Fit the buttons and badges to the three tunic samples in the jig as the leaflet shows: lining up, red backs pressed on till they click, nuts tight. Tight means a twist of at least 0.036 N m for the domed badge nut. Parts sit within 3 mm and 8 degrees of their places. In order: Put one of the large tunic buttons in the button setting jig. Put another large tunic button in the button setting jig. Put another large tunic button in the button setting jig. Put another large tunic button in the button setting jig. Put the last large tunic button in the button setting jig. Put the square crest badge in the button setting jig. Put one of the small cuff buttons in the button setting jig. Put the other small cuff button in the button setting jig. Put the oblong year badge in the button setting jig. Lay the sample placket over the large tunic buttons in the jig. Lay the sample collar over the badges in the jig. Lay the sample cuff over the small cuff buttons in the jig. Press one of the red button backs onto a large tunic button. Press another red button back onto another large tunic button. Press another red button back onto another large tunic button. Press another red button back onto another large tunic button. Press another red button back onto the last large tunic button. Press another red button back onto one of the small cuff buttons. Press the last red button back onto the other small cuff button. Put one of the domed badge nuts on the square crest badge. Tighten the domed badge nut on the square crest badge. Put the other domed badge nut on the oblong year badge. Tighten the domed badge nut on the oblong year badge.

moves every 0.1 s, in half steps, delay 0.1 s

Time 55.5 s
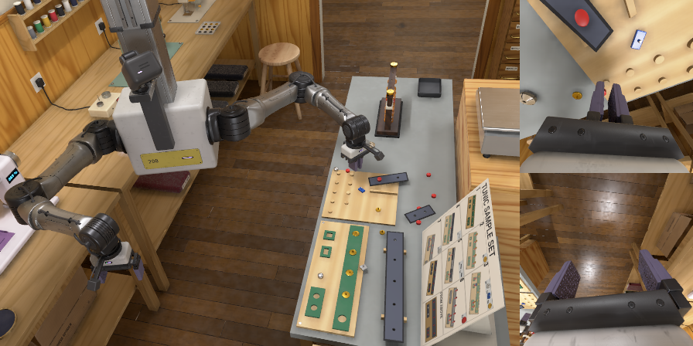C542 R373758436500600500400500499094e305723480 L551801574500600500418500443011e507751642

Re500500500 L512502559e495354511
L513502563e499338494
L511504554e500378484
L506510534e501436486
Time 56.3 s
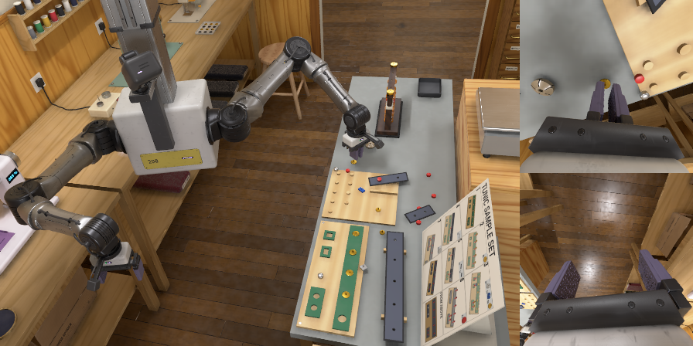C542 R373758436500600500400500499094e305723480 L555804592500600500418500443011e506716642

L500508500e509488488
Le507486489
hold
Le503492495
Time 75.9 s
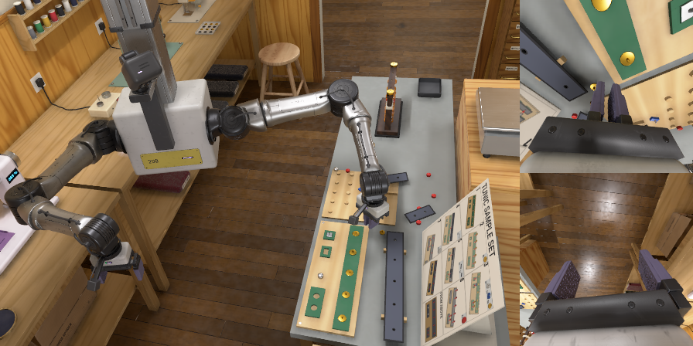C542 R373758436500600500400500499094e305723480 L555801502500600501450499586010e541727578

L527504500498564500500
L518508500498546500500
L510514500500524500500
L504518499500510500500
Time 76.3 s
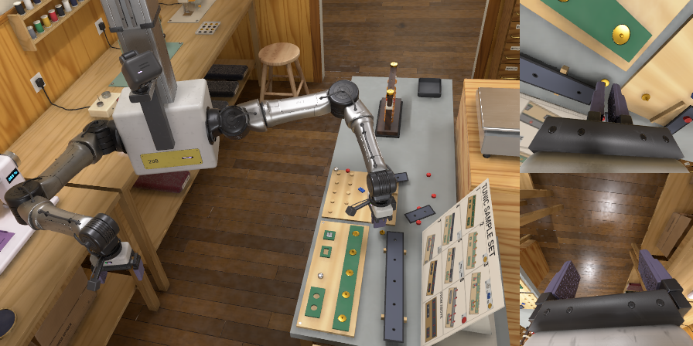C542 R373758436500600500400500499094e305723480 L560802503500600500489500599010e541727577

L502516500
L500514500
L500512500
L500508500
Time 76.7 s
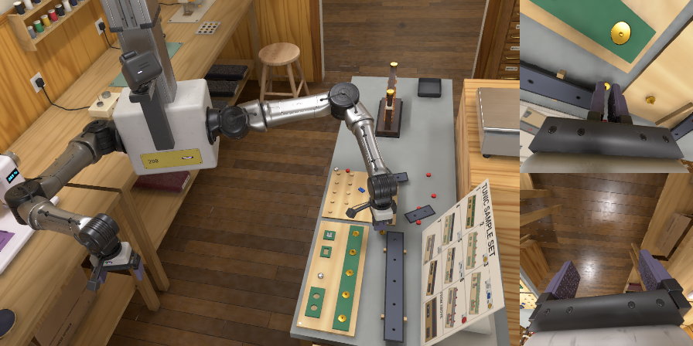C542 R373758436500600500400500499094e305723480 L560806502500600500492500600010e542729576

hold
hold
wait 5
L500504500
L498508500
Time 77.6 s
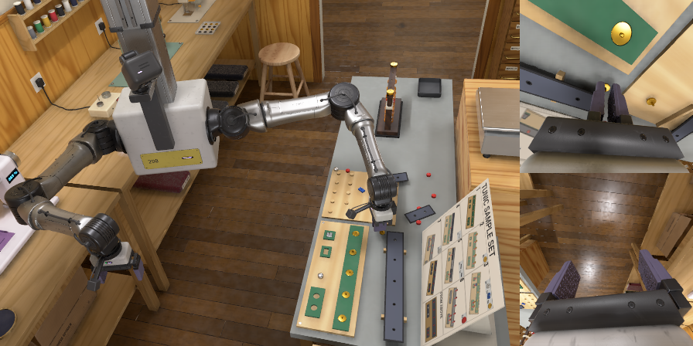C542 R373758436500600500400500499094e305723480 L560806502500600500492500600010e542729576

L498516500
L498524500
L500526500
L500522500
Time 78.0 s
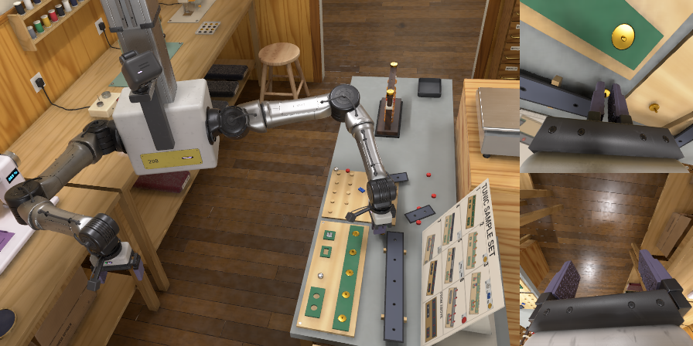C542 R373758436500600500400500499094e305723480 L560811502500600500491500600010e542730575

L500514500
L500506500
hold
L500502500500500500490
hold
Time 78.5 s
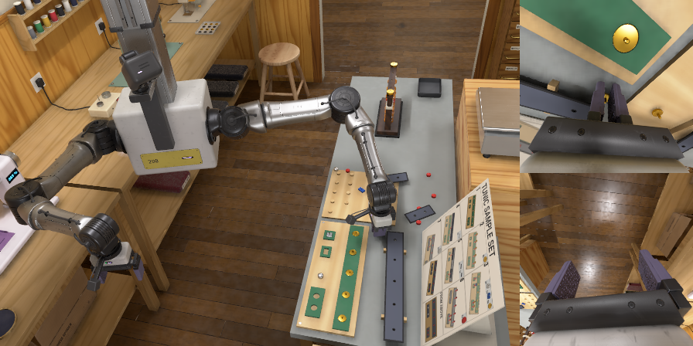C542 R373758436500600500400500499094e305723480 L560813502500600500491500600010e542731574

hold
hold
hold
hold
L500496502
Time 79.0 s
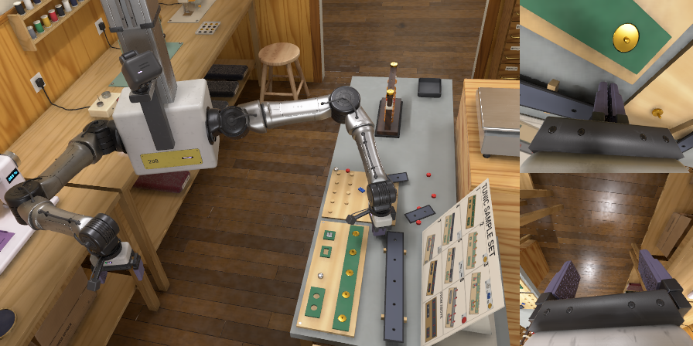C542 R373758436500600500400500499094e305723480 L560813502500600500491500600003e542731574

L500486502
L500462500
L500438498
L496436493
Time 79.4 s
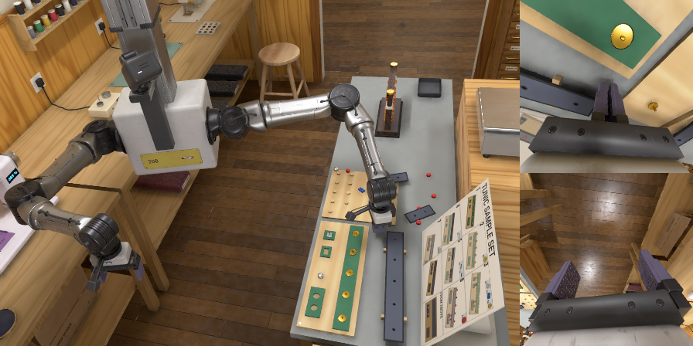C542 R373758436500600500400500499094e305723480 L560807502500600500491500600003e542729575

L485458484
L466482469
L446496450
L434500434
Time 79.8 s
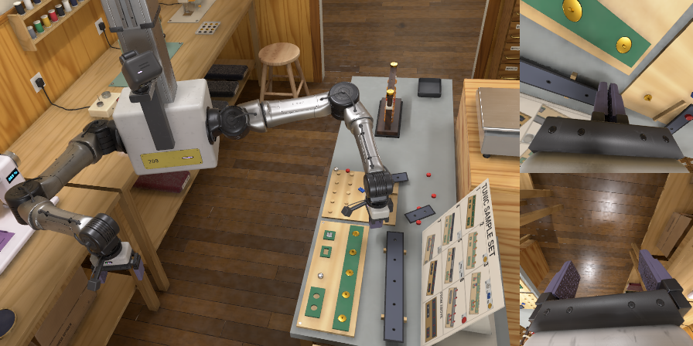C542 R373758436500600500400500499094e305723480 L555799498500600500491500600003e542728575

L426500426
L422500423
L420500423
L420500423
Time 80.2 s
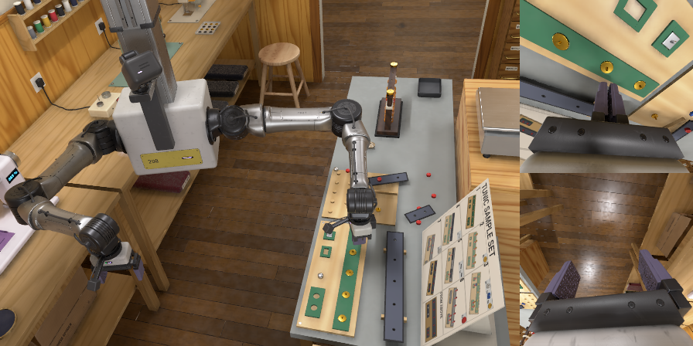C542 R373758436500600500400500499094e305723480 L539799481500600500491500600003e542738564

L421500421e483544420
L423500421
L422500423
L420502425
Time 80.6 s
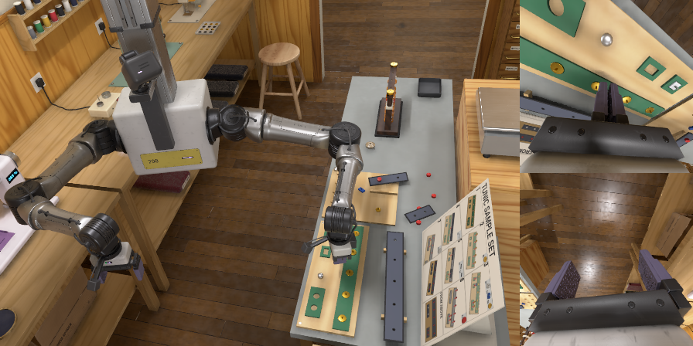C542 R373758436500600500400500499094e305722480 L521799464500600500491500600003e538748547

L422500423
L429502429
L440506442
L458512461
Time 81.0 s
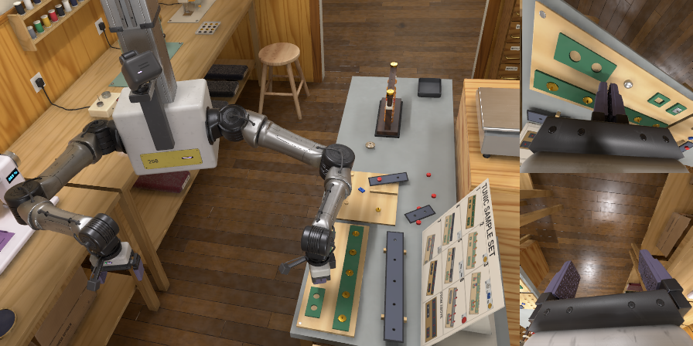C542 R373758436500600500400500499094e305723480 L505800448500600500492500600003e530755529

L478520480
L492524492
L499526498
L500522500
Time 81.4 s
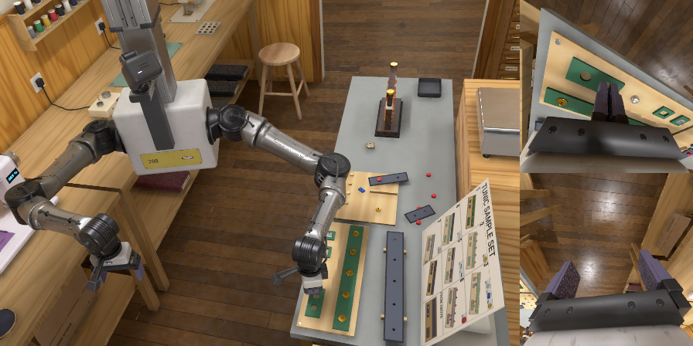C542 R373758436500600500400500499094e305723480 L501804444500600500491500600003e525759522

L500516500
L500510500
hold
L502502500
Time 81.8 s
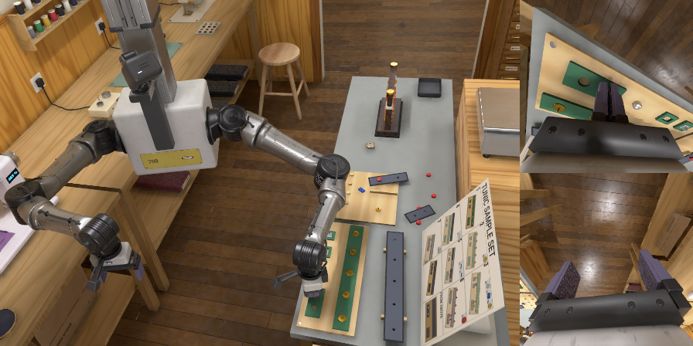C542 R373758436500600500400500499094e305723480 L501807444500600500491500600003e525760522

hold
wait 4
L498500501
L496502501
L498506501
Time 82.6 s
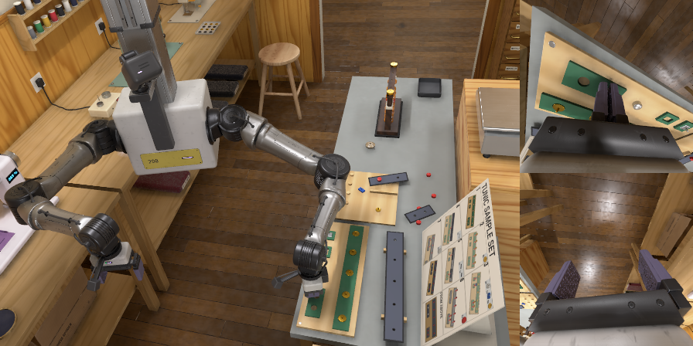C542 R373758436500600500400500499094e305723480 L501807444500600500491500600003e525760523

L500510500
L500512500
L500512500
L498510500
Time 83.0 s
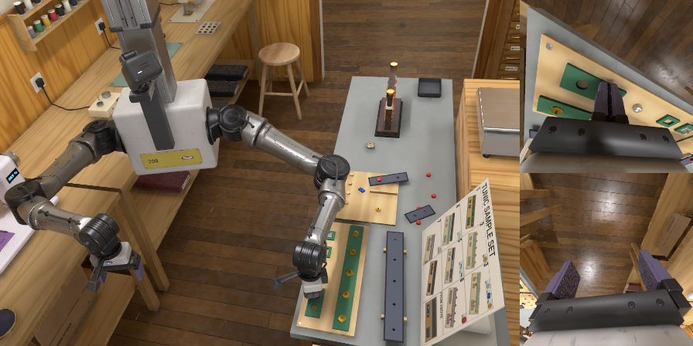C542 R373758436500600500400500499094e305723480 L500809444500600500491500600003e525761523

L498506500
L500504500
hold
hold
L500504500500500500510
L500504500500500500508
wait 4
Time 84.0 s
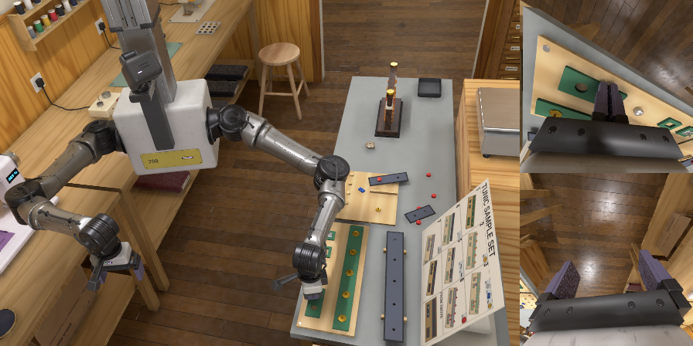C542 R373758436500600500400500499094e305723480 L500810444500600500491500600003e524761523

hold
hold
L500496502
L500484502
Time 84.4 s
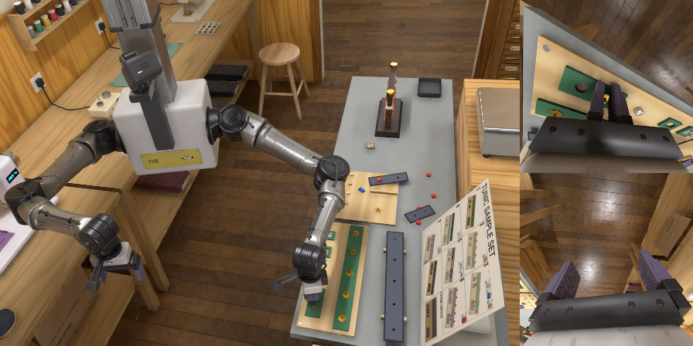C542 R373758436500600500400500499094e305723480 L500810444500600500491500600011e524761523

L502466500
L503452503
L515456516e517474514
L526476535
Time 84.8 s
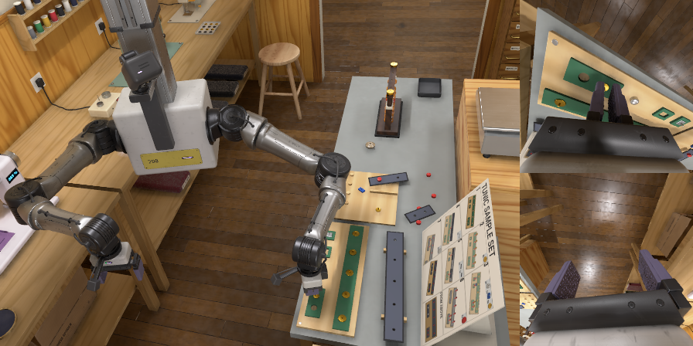C542 R373758436500600500400500499094e305723480 L501803445500600500491500600011e525759523

L541494558
L556502575
L563502586
L567500589
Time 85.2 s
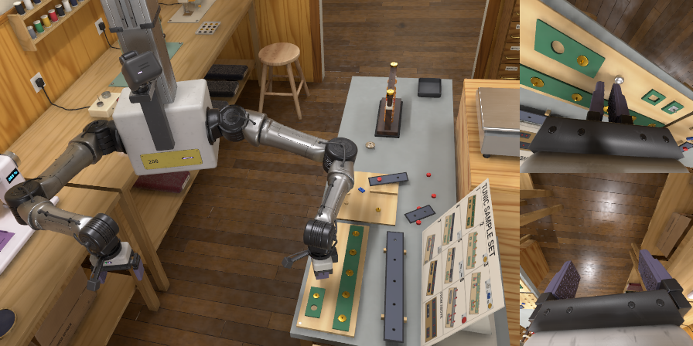C542 R373758436500600500400500499094e305723480 L511801459500600500491500600011e533754535

L567500589
L566500590
L566500590
L567500589
